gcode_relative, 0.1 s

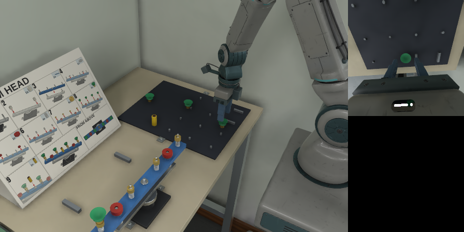R 405 -121 58, 0 0 -100, 0 -100 0, 46. Base. Camera 97 761 738, 40 -69 -60, -86 -51 2

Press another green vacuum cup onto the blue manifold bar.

G91 G1 X0.2 Y0.0 Z-0.5
